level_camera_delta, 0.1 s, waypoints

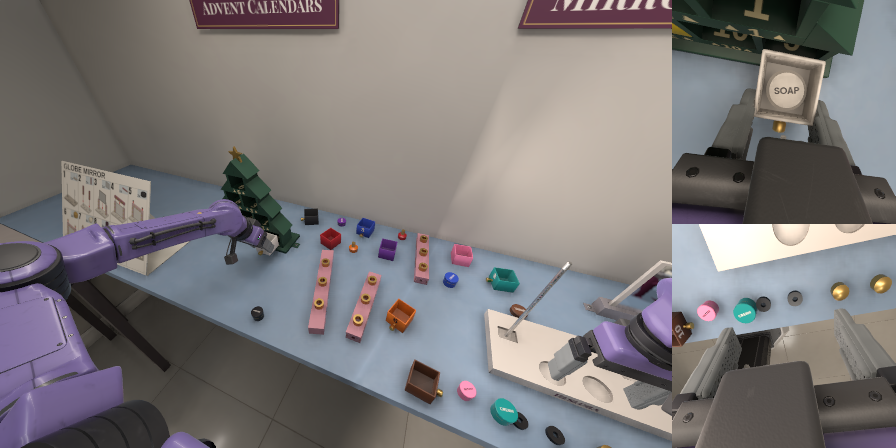R 422 449 149, 0 100 0, 93 0 -38, 94. L -242 554 581, 18 88 43, 93 0 -38, 53. Base. Camera 1468, 0 62 78, 100 0 0

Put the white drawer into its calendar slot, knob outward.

R500500500 L503499507500499500498 B500500500
